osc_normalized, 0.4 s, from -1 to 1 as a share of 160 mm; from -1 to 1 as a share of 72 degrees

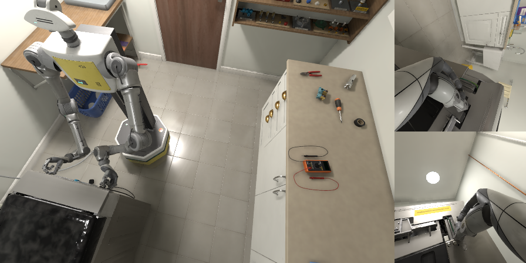R 618 -222 -12, 96 14 24, -9 -64 77, 0, tips 18 41 123, 20 58 124, 7 47 76, -11 44 67. L 638 165 -12, 96 13 25, -11 -63 77, 3, tips 17 -37 122, 19 -65 124, 7 -47 79, -11 -43 71. Base. Camera 708 713 1090, -44 -6 -90, -17 99 1

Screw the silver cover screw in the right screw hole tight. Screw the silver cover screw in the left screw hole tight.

[-0.032, 0.004, 0.009, -0.338, 0.023, -0.002, 0.90, -0.007, -0.038, 0.001, -0.006, 0.048, -0.001, 0.000, 0.000, 0.012, 0.000, -0.006, 0.018, -0.039, -0.005, 0.002, -0.343, 0.023, -0.001, 0.92, 0.000, 0.000, 0.000, 0.000, 0.000, 0.000, 0.000, 0.000, 0.000, 0.000, 0.000, 0.000, 0.000, 0.000, 0.000]
